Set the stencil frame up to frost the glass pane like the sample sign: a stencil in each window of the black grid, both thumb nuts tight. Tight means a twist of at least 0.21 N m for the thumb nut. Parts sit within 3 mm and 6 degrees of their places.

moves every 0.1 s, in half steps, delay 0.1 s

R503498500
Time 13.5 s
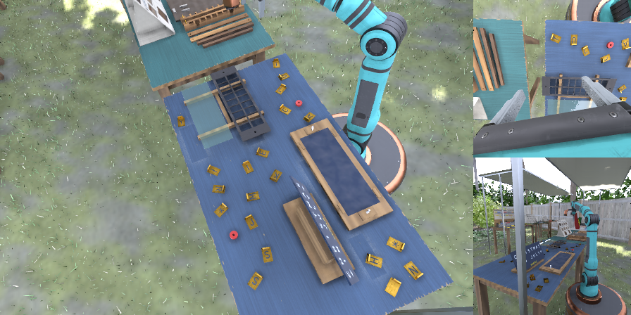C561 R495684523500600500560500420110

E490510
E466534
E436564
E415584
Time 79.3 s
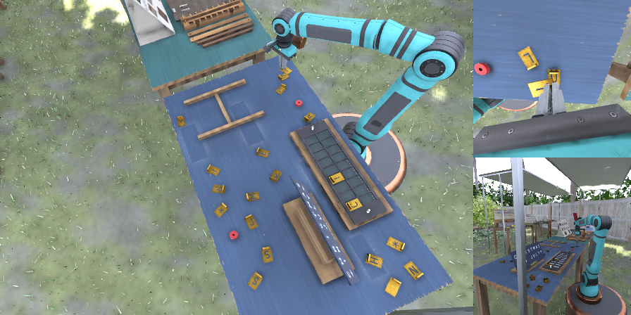C561 R527746501500600501434499575004

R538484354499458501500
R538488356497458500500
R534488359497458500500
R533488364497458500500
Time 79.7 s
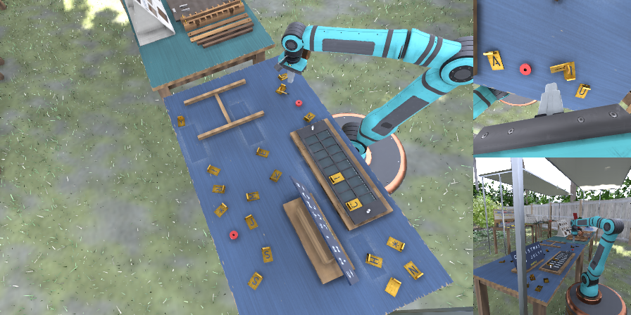C561 R534743475500600501417499555000

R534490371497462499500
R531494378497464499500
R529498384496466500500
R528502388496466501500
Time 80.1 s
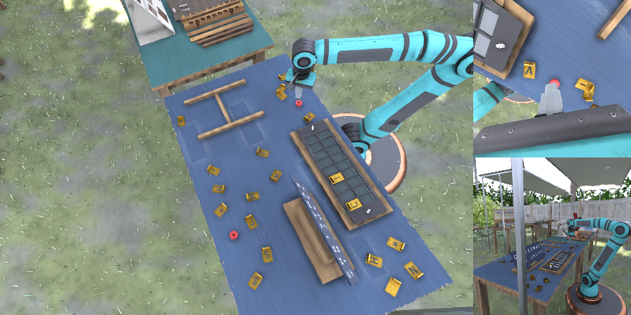C561 R540741451500600501406499534000

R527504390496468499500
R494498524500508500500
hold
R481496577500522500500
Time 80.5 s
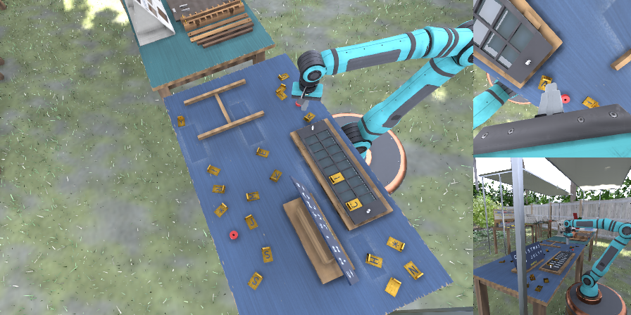C561 R542742440499600501403499522000

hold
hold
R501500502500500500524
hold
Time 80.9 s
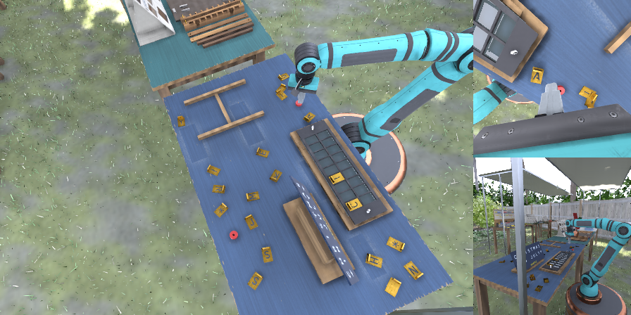C561 R541741446499600501404499529000

hold
hold
R497500505500502500500
R491500519500510500500
R479502542500524500500
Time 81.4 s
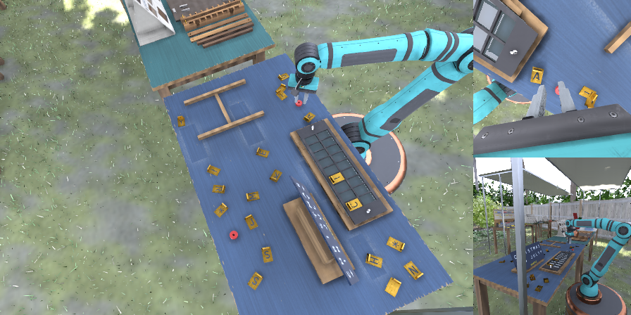C561 R541741447499600501404499529024

R459506574500542500500
R442512603500558500500
R433520623500568500500
R434532626500570500500
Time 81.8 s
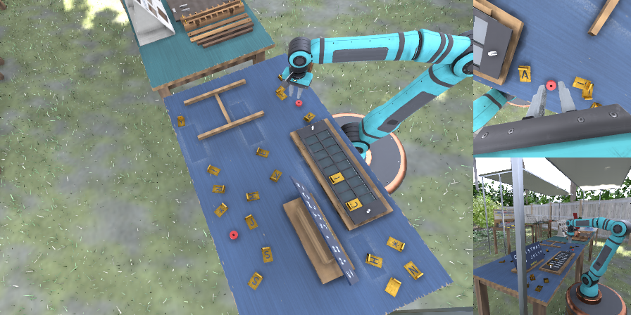C561 R534742458500600500413499550024

R440550614502564499500
R451560592501552499500
R471560557501532498500
R488548526502514501500
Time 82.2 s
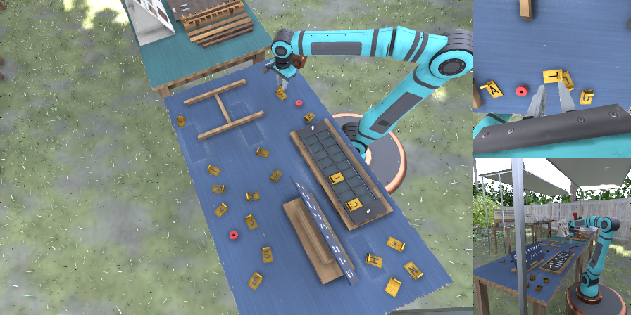C561 R523751479501600500440501580024

R500528507
R503510499
hold
hold
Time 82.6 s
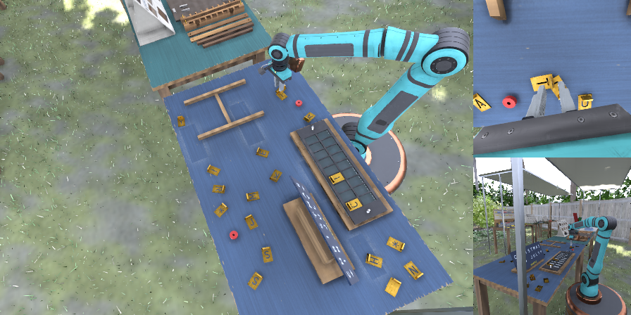C561 R521757482500600500445500584024

hold
R502500501
R502504501
R502508501
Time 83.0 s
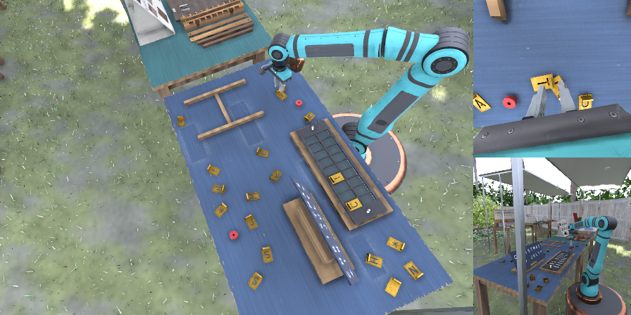C561 R521758482500600500445500584024

R503510499
R503510499500502500500
R503512499
R502512501
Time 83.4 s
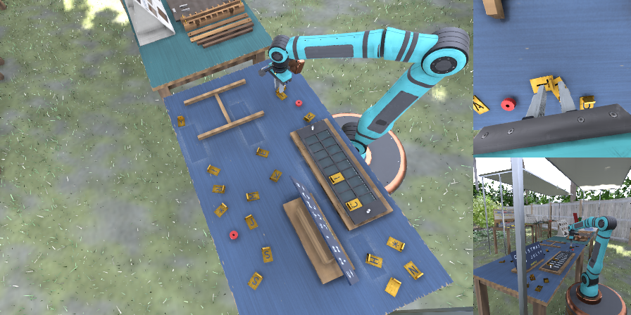C561 R521760482500600500446500584024

R502512501
R503512499
R503510499
R503506499
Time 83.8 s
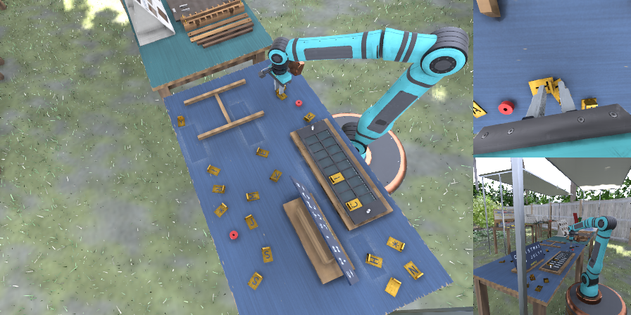C561 R521762482501600500446500584024

hold
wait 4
R501498503
hold
hold
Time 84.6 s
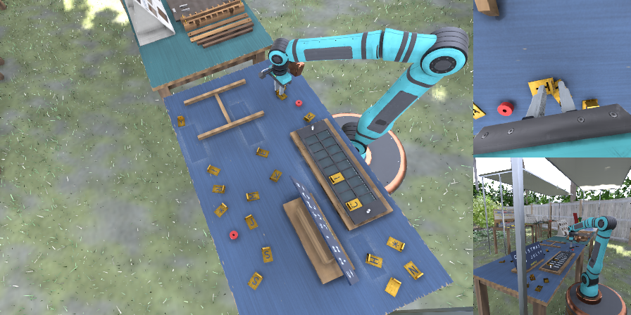C561 R521763482500600500446500584024

hold
R503498499499500502476
hold
hold
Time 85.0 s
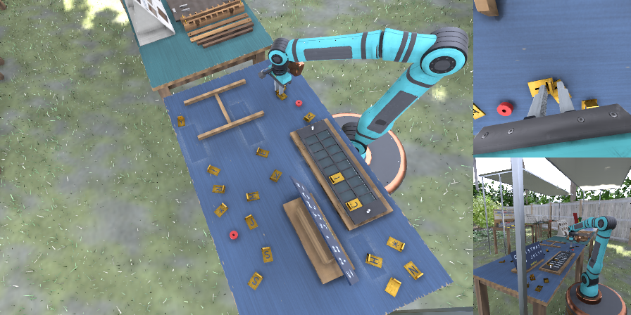C561 R521763482500600500446500584010

hold
R502496501
R502480501
R502458497
R510424478500492500500
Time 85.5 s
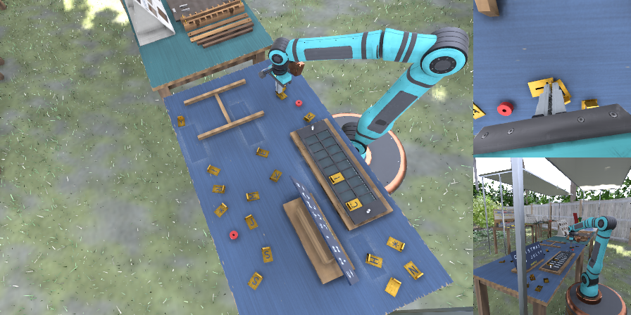C561 R521762482500600500446500584003

R521406449500480500500
R533416409500464500500
R544448377500452500500
R548474364498446499500
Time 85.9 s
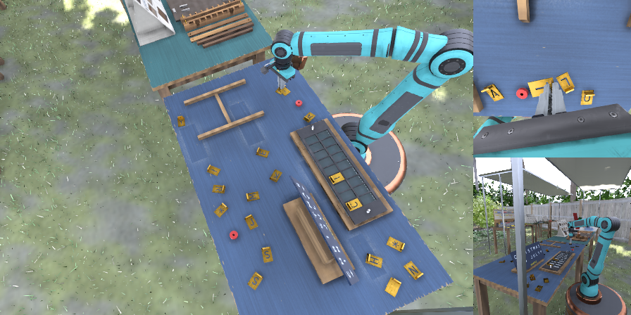C561 R524748474500600501437499578003

R549482364497446500500
R546486374497450500500
R545488380497452500500
R543492384497454499500
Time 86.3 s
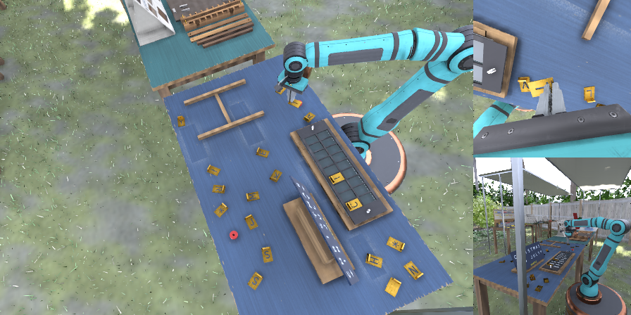C561 R532743449500600501415499553003

R539496386497454499500
R538500387497454499500
R539504389497456499500
R540508389496456499500
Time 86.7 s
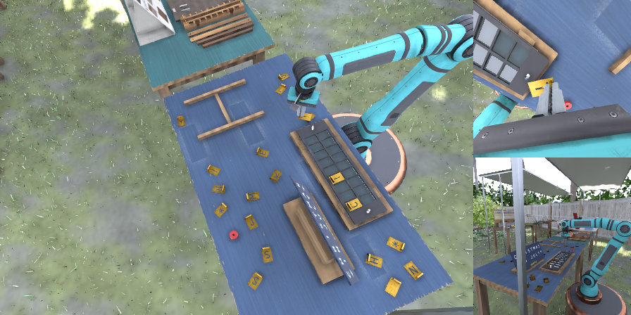C561 R540743428499600502404499526003

R539510388496456499500
R540512388498454498500
R539512385498454498500
R541514385498454498500
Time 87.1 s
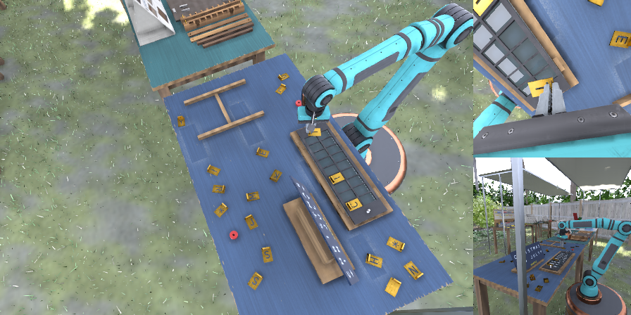C561 R547744408499600501400499499003

R542522381496454498500
R540532387498456498500
R529542419498468500500
R516542455498482499500
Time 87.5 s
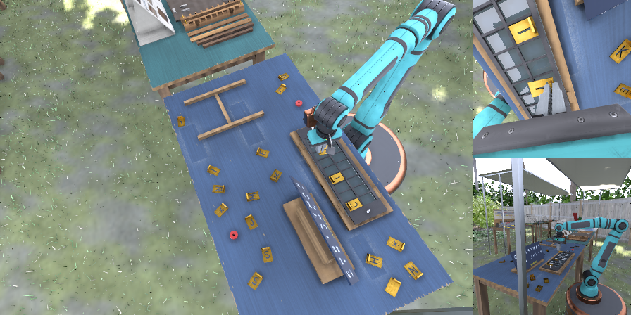C561 R554748387500600501405500470003

R507530486
hold
hold
hold
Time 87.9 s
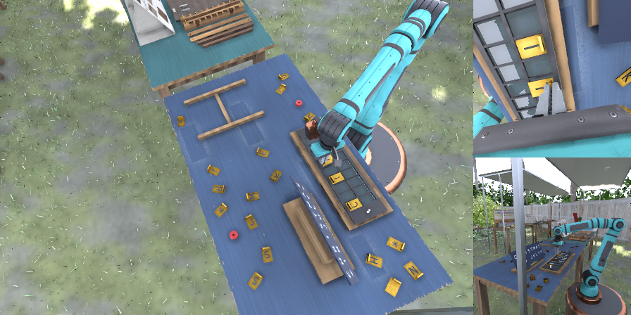C561 R556754381500600500407500463003

R500502500494500498500
R499504502491500496500
R501506503489500496500
R501506503489502496500
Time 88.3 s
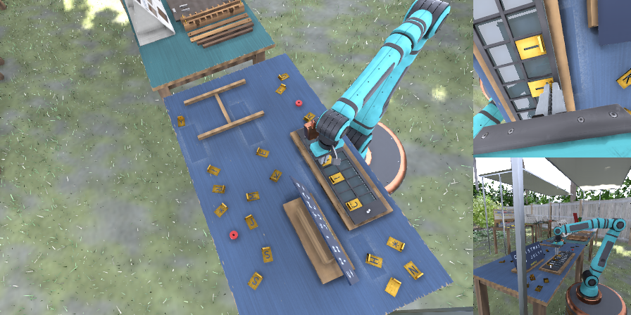C561 R556754381501600496407500463003

hold
hold
R501498503
hold
hold
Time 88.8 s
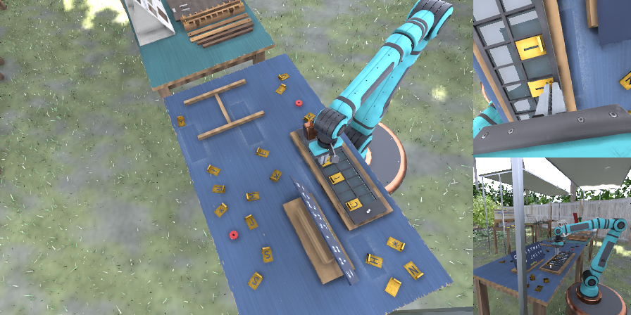C561 R556755381503600492407500464003

hold
R502500501
R502504501500498500500
R502506501
R502508501
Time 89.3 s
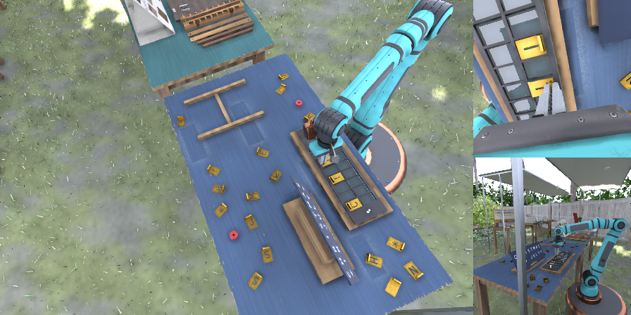C561 R556756381503600492407500463003

R502510501
R501510503
R501506503
hold
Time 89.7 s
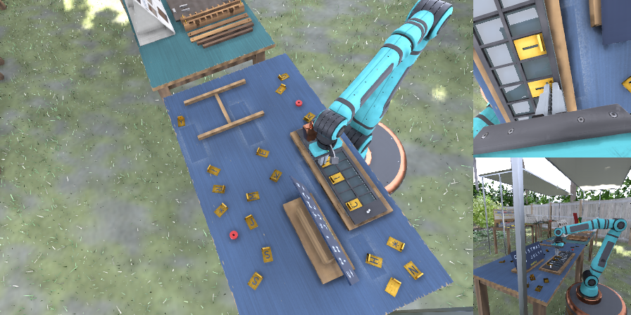C561 R556758381503600492407500463003

hold
hold
R502500501500500500521
hold
hold
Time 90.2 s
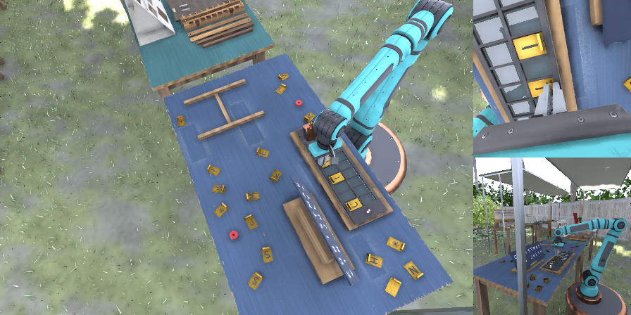C561 R556758381503600492407500463016

hold
R500494500
R498480499
R491462496
R457446483502504501500
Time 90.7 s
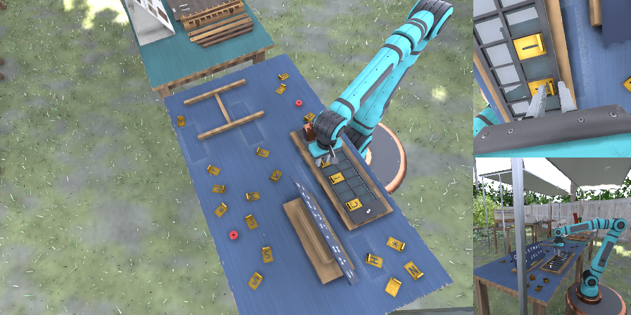C561 R556757381503600492407500463024

R418440467502506501500
R382454451504508501500
R364470442504510501500
R356484439506510502500
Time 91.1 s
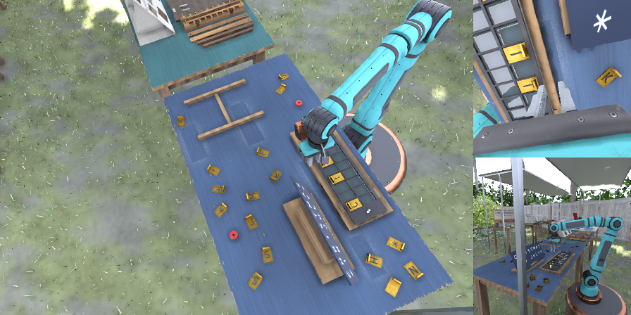C561 R544748376503600493406500466024

R354490439504512501500
R354496439503510503500
R355504442503512503500
R355510441505510504500
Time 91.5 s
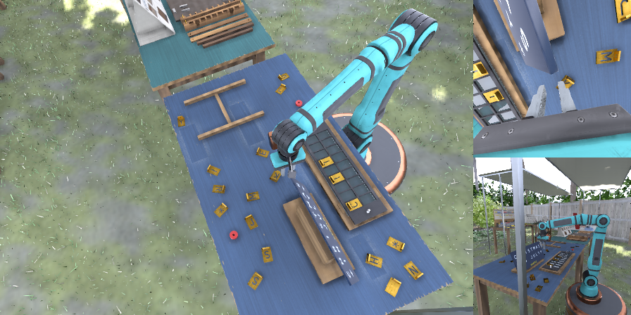C561 R517745365502600496404501472024

R358516443505510504500
R372530445503510503500
R392546454501508502500
R430554472502506502500
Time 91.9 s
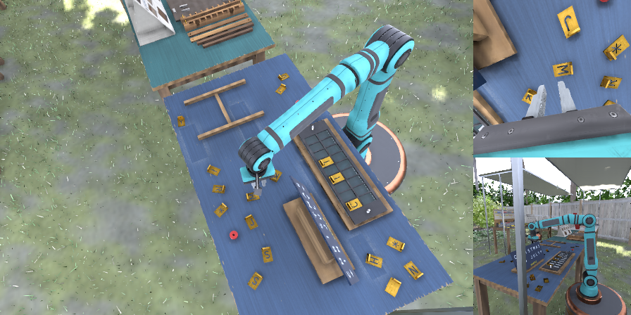C561 R491749354501600499402501478024

R468550487
R495530497
R502512500
hold
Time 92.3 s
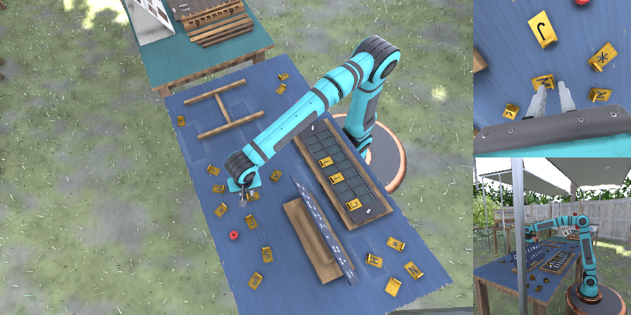C561 R481758350500600500402500481024

hold
hold
R502510502
R502520502
R504528503
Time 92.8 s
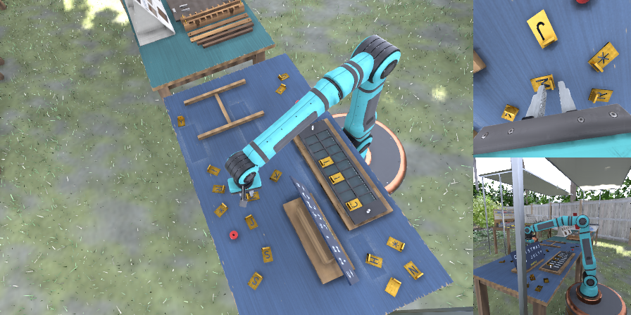C561 R481759350500600500402500481024

R504526503
R504518503
R502508502
hold
